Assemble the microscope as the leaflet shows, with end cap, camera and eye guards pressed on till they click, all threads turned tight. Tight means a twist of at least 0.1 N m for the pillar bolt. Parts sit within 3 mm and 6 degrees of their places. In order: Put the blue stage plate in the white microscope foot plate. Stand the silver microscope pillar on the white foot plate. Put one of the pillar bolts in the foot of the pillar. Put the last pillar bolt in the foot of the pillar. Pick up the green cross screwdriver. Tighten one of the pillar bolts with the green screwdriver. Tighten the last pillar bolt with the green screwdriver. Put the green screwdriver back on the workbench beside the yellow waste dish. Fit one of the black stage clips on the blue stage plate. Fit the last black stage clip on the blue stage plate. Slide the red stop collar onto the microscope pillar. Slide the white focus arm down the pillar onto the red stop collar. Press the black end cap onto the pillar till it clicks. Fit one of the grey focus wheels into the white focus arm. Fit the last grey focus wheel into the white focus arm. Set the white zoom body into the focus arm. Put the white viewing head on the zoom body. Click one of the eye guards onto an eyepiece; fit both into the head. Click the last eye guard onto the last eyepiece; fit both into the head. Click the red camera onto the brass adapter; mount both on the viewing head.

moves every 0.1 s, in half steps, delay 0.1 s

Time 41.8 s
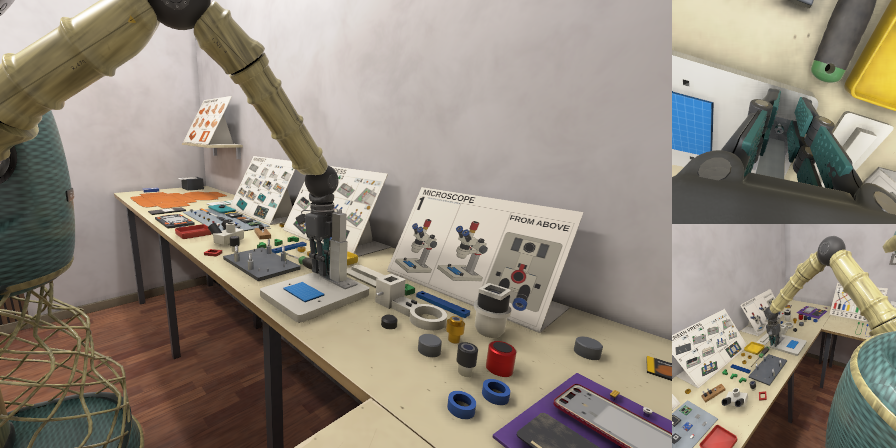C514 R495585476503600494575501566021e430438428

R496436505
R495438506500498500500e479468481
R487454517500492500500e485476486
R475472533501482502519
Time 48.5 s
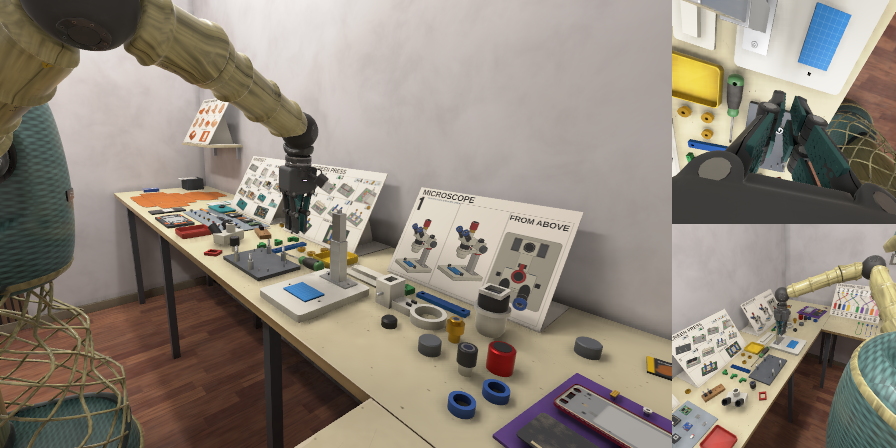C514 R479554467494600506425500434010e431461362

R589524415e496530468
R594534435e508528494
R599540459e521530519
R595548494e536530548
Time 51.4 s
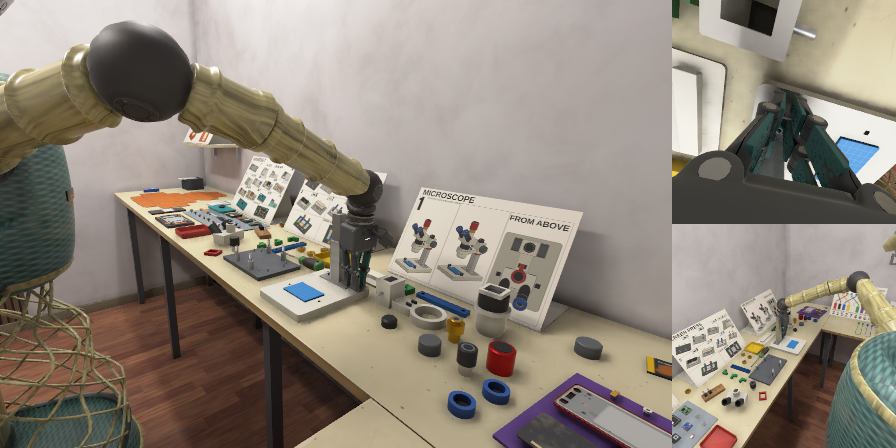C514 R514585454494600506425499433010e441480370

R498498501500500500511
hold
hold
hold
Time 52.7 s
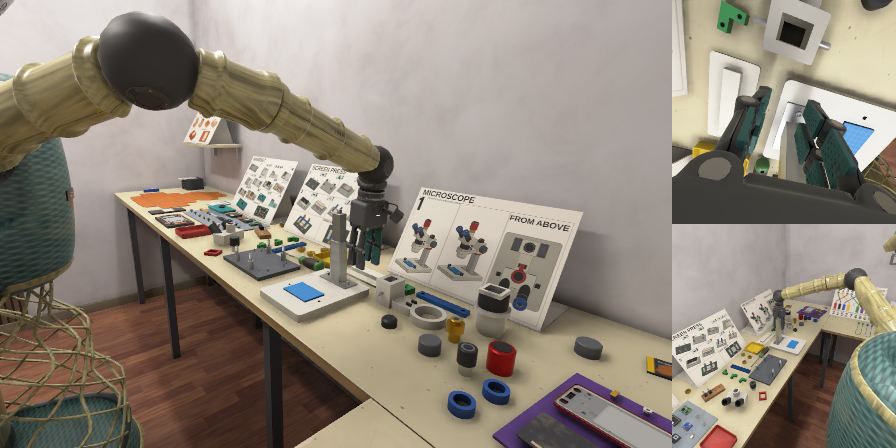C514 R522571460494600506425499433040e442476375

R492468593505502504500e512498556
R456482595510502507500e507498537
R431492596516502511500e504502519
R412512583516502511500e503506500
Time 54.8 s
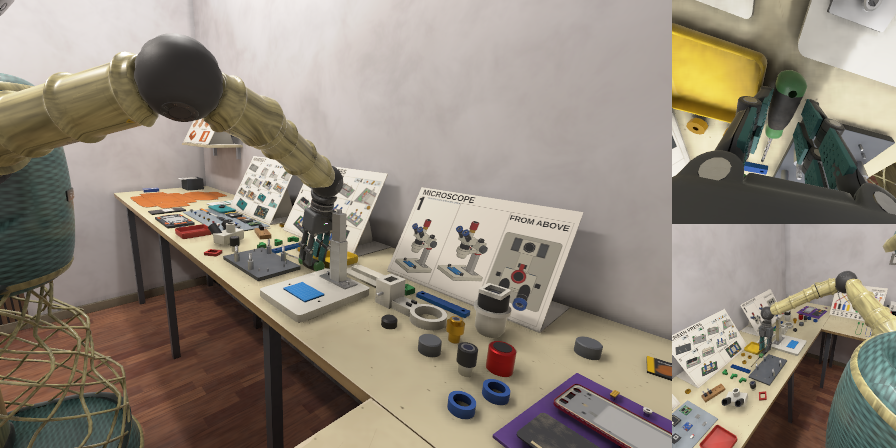C514 R485585496482597519425499434037e446480387

hold
hold
R497506502
R496514505
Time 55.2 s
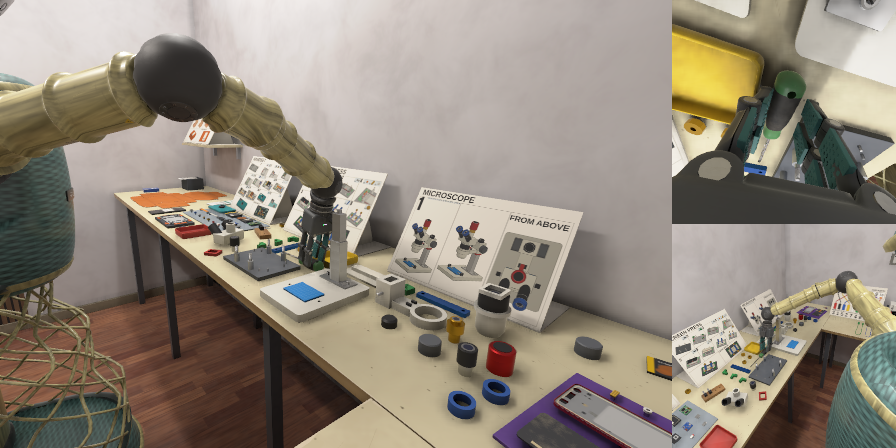C514 R485585496482597519425500434037e446480386

R496520505
R496520505
R498516504
R497510502
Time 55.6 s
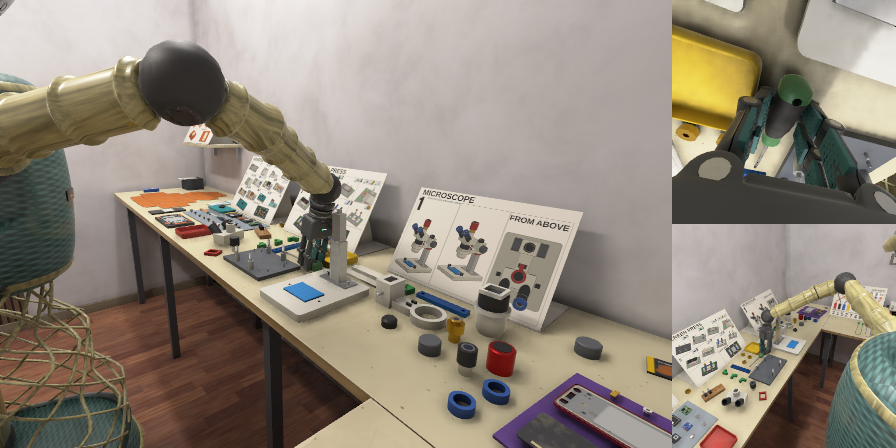C514 R484589497482596519425500434037e447481388

hold
hold
R498502501500500500490
R498502501500500500483
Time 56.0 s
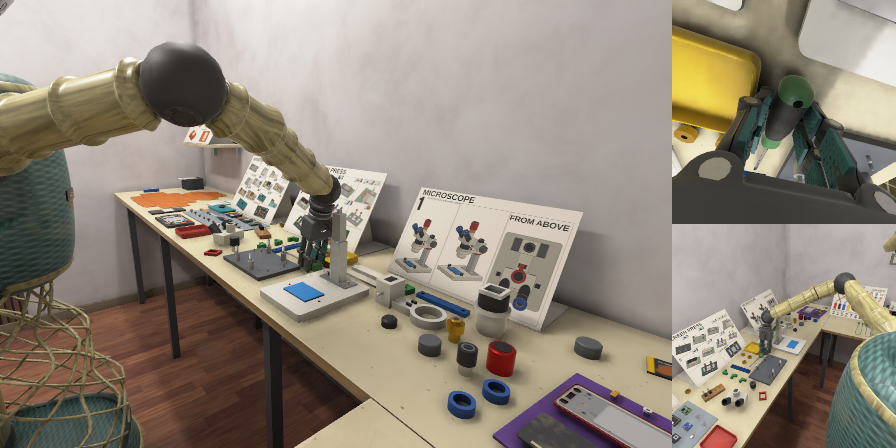C514 R484590497483597519425500434036e447481388

hold
hold
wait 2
R500478500
R499454498e493484488
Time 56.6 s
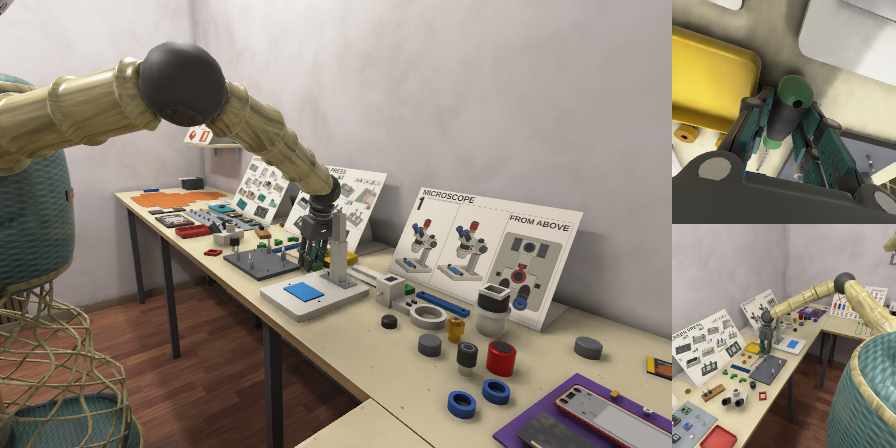C514 R484590497483597519425500434033e447481388

R499430498498500497500e489466488
R498420491491500492500e485448496
R503400478476498481500e474412509
R505390459461498467500e462382526
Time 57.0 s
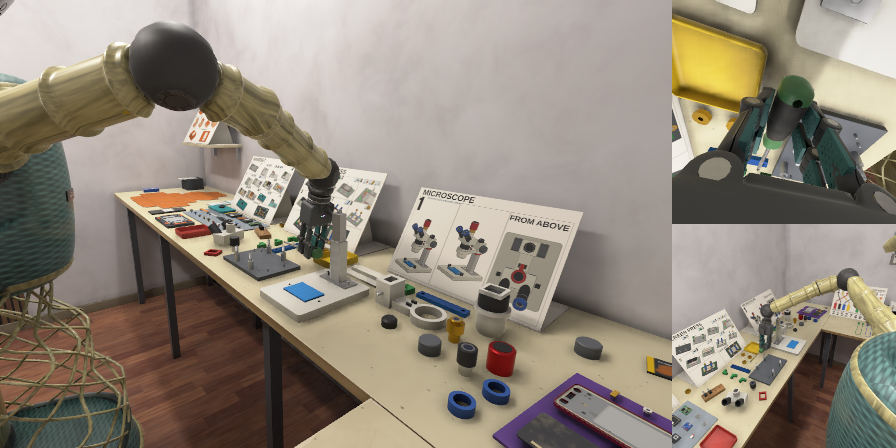C514 R484577496486597517425500434033e444474386

R503386443451500457500e449362538
R500390433444500452500e441362548
R497402422441498451500e438374554
R499416414440498450500e436388558
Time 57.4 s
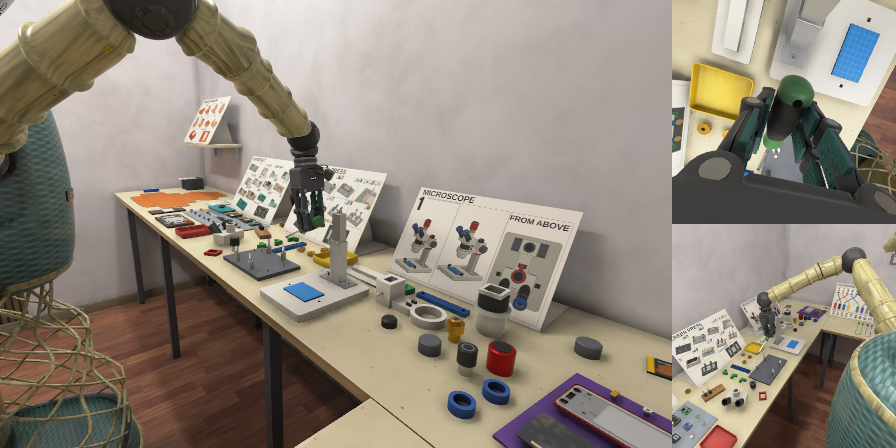C514 R485554484514598485425500433033e435448392

R504440405443500450500e443410557
R513462396444500452500e455434561
R523488386444500454500e472458563
R530504379445500453500e487480570
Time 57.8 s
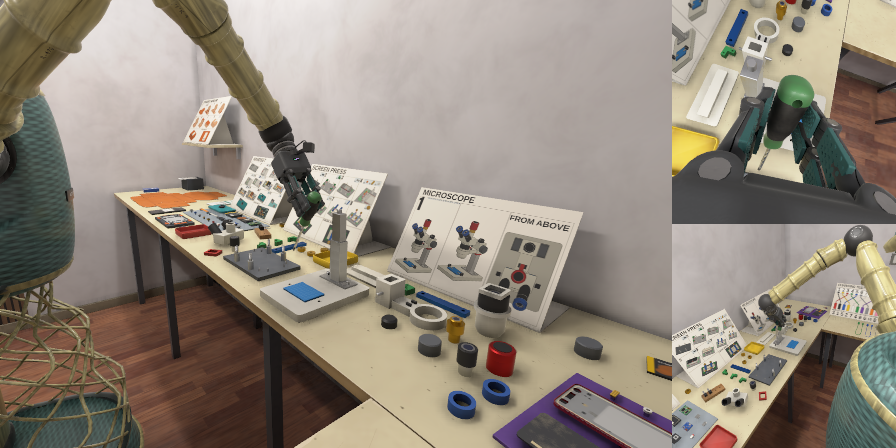C514 R486541464545573449426499433033e423428403

R527514388453500460500e500498560
R521518405465500469500e510512547
R513526443479502481500e516520535
R505530476490502493500e517522527
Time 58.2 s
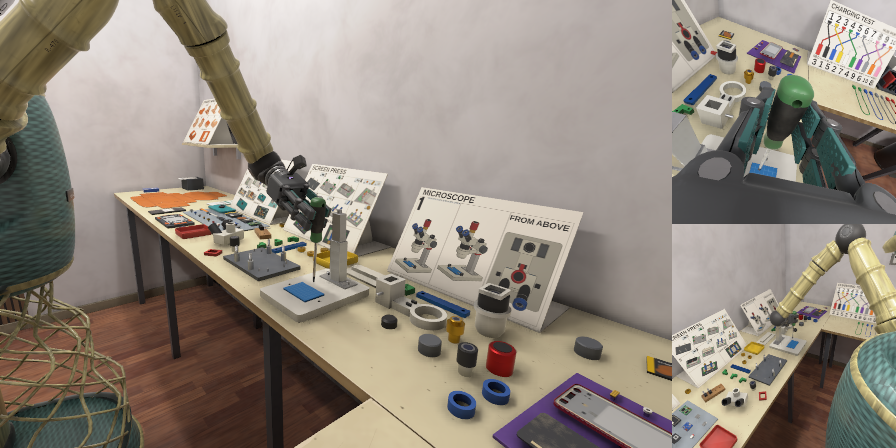C514 R491543441561538431426497433032e422427414

R499522496496500498500e512516516
Re506508505
R499502498
hold
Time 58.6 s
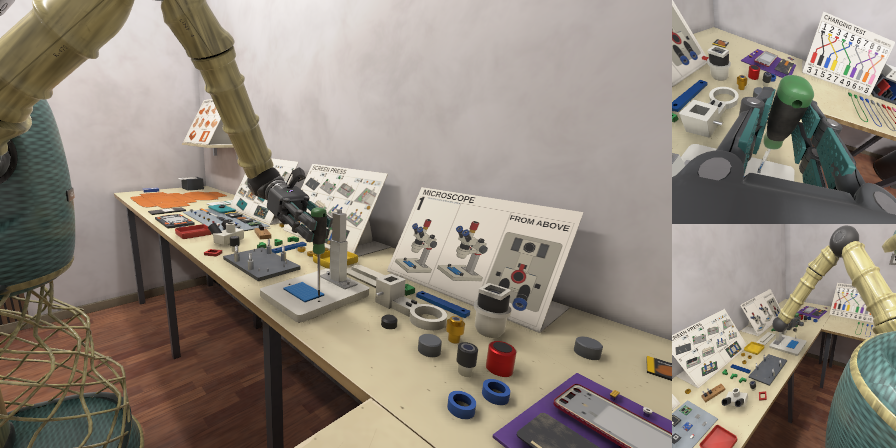C514 R492547438562532429425497433032e425430417

hold
hold
R499500498
R500504497
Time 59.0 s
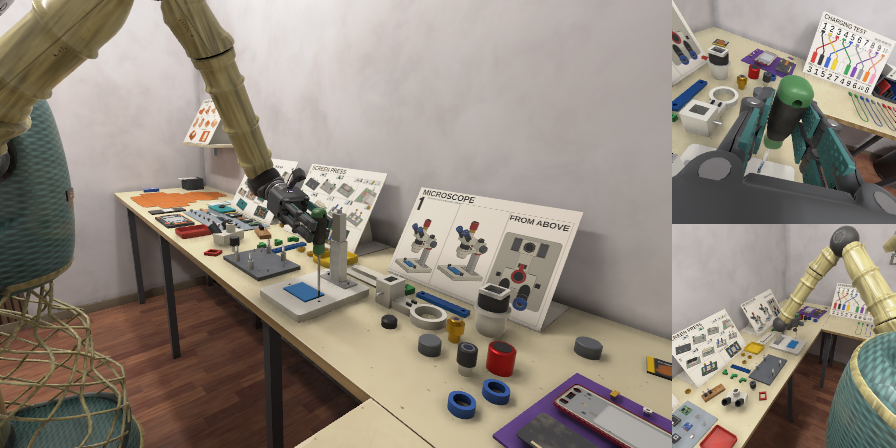C514 R492548437562532429425497433032e425430417

R500506497
R500506500
R498510501
R498514501
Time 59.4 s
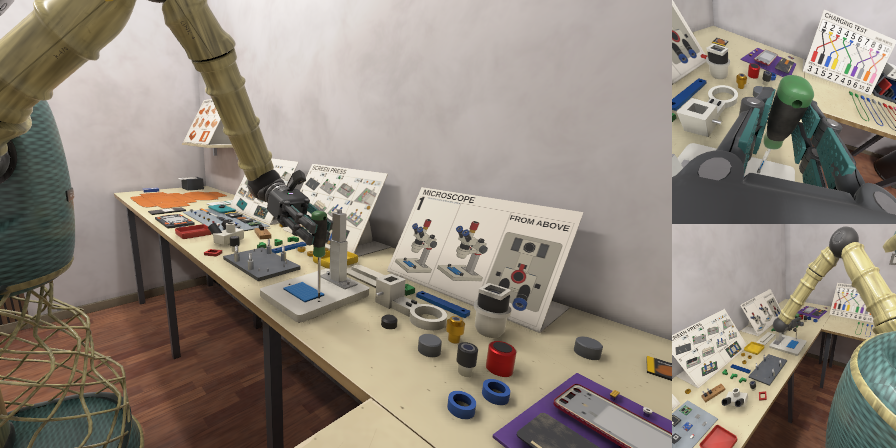C514 R492549437562532429425497433032e425431417

R500516500
R500514500
R498508501
hold
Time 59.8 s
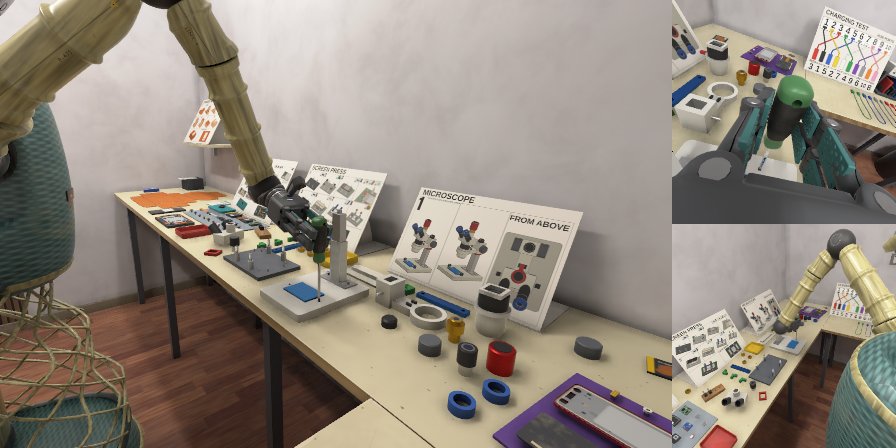C514 R492552437562532429425497434032e427433419

hold
R500506500e506510498
R500514500e510514500
R500512500e507510502
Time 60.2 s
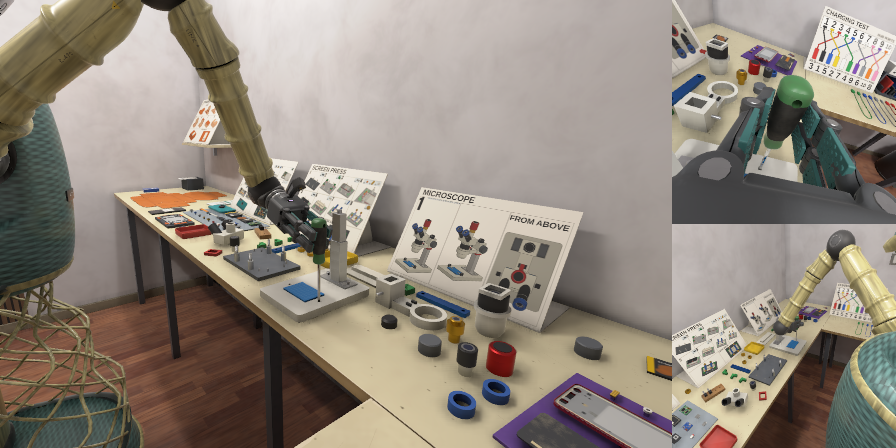C514 R492553437562532429425497434032e427433419

Re502504503
hold
hold
R500500500500500500528
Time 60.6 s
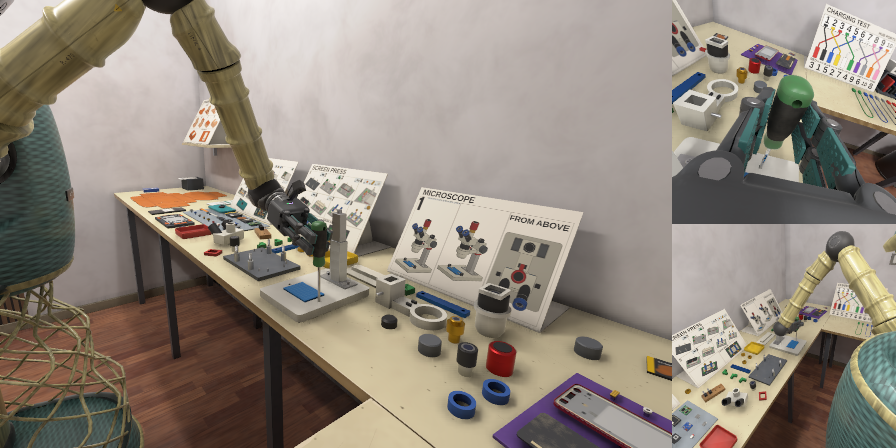C514 R492554437562532429425497433032e428434419

hold
hold
hold
R500500500501500502500
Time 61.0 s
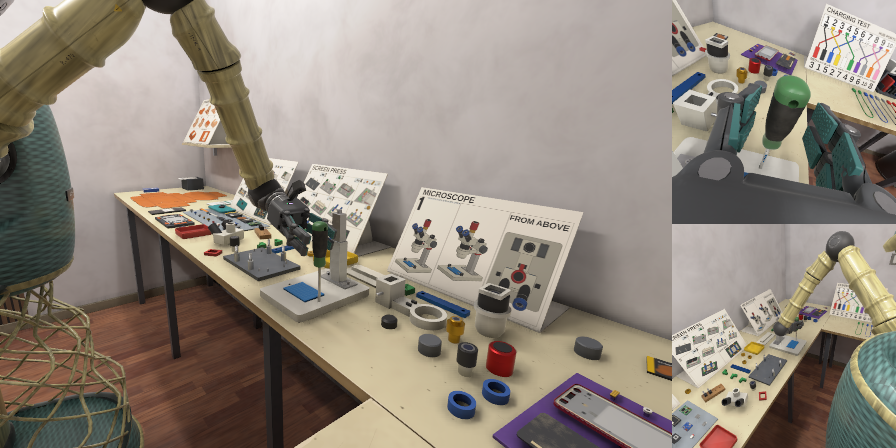C514 R492554437562532429425497434061e428434419

R500498500509502508500
R502494499520502517500e492486432
R502492496534500529500
R504490495544500539500e479490351
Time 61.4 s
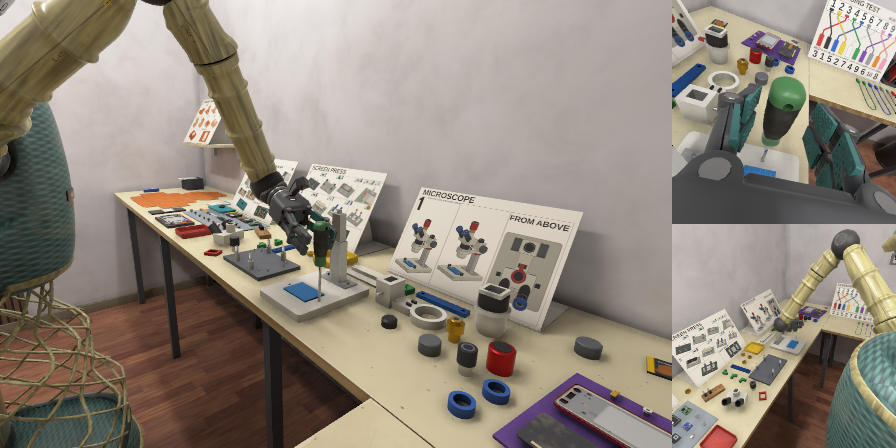C514 R492554437558545432425497434061e427433413

R504486495551500545500e477506335
R503488498553500545500e479524337
R503488498553502545500e482544344
R503488498552502546500e487560358
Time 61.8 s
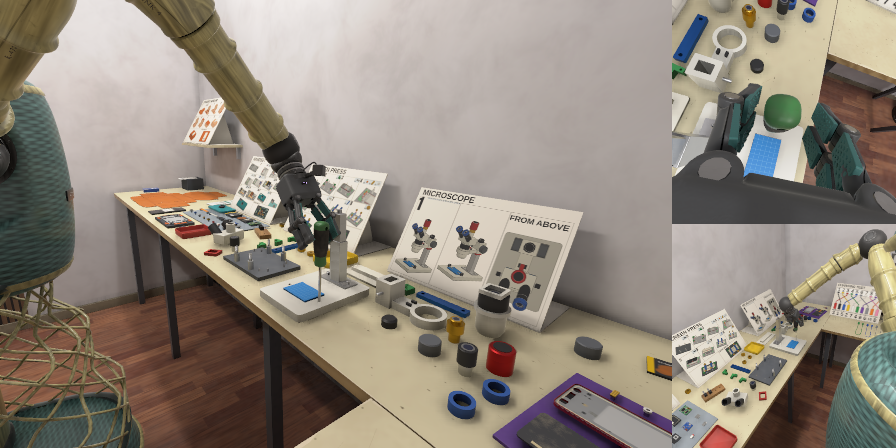C514 R493552436537581455425498434061e422434381

R503486498552500546500e490570376
R503486498549500543500e493572396
R502490499539500533500e497562425
R502492499527500523500e499546451
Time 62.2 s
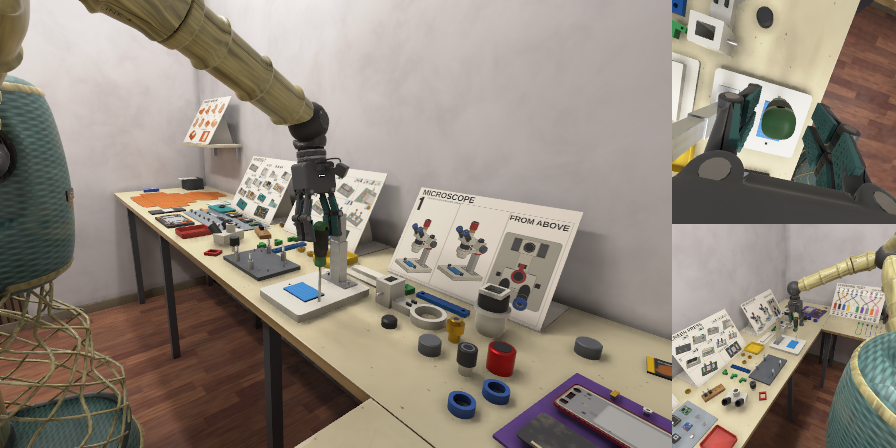C514 R494549435508599489425499434061e420447355

R498496501515502514500e499526476
hold
R498498501501500502500
hold
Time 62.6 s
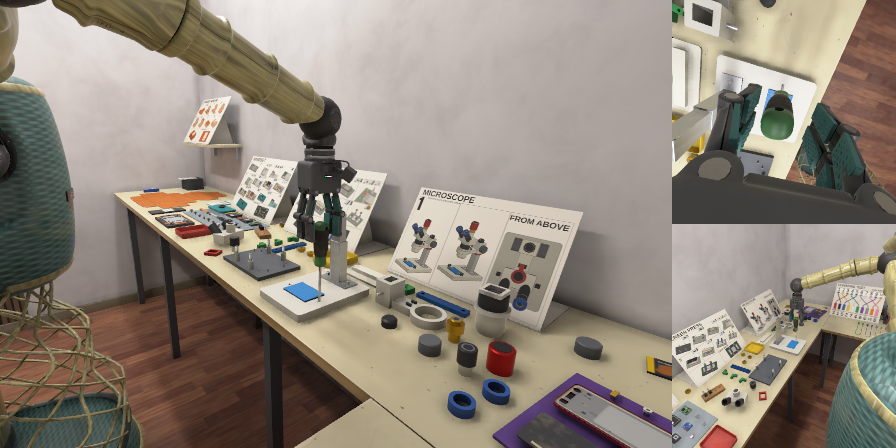C514 R494548435500600498425499434061e420454349

hold
hold
R502502506500500503500
R503504510498500504460
R504502509498500504460
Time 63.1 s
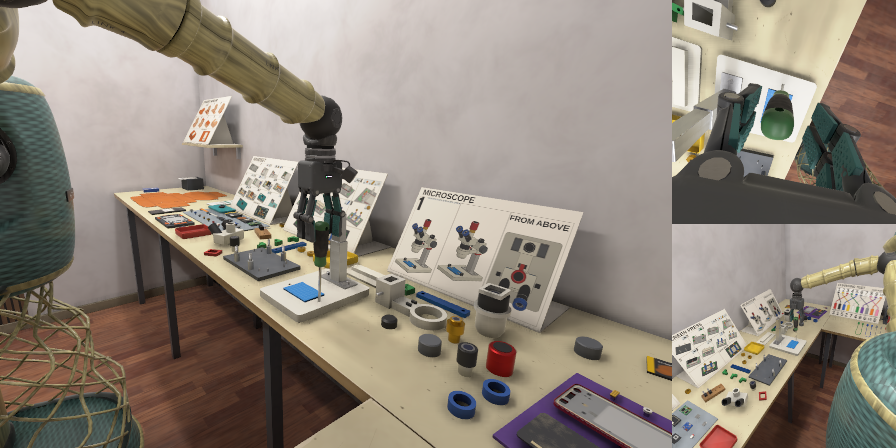C514 R494549436499600498425498434061e420454349

R501500504498500501460
R497500500500500500476
R497500500
hold
